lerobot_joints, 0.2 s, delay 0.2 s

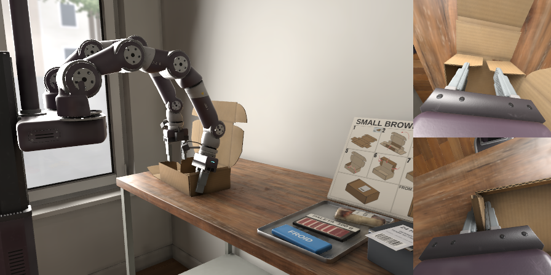R joints -4 65 22 66 1 47 2, 438 -161 26, -34 -1 -94, -1 100 0, 16. L joints -12 50 22 83 0 25 -78, 479 97 88, 0 0 -100, 100 -1 0, 56. Torso joints 859. Base. Camera -127 -1233 411, 49 86 -16, 87 -50 -3
{"right_j1.pos": -3.8, "right_j2.pos": 65.4, "right_j3.pos": 21.7, "right_j4.pos": 66.3, "right_j5.pos": 1.1, "right_j6.pos": 46.7, "right_j7.pos": 2.2, "right_grip.pos": 17, "left_j1.pos": -12.4, "left_j2.pos": 50.0, "left_j3.pos": 21.7, "left_j4.pos": 83.1, "left_j5.pos": -0.4, "left_j6.pos": 25.2, "left_j7.pos": -77.8, "left_grip.pos": 60, "t1.pos": 858.6, "forward.pos": 0.0, "left.pos": 0.0, "turn_left.pos": 0.0}

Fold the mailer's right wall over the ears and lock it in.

{"right_j1.pos": -3.5, "right_j2.pos": 68.4, "right_j3.pos": 20.7, "right_j4.pos": 64.0, "right_j5.pos": 1.9, "right_j6.pos": 49.4, "right_j7.pos": 1.7, "right_grip.pos": 15, "left_j1.pos": -12.3, "left_j2.pos": 51.1, "left_j3.pos": 21.8, "left_j4.pos": 82.4, "left_j5.pos": 0.0, "left_j6.pos": 24.9, "left_j7.pos": -78.2, "left_grip.pos": 62, "t1.pos": 856.9, "forward.pos": -0.1, "left.pos": 0.3, "turn_left.pos": 0.0}
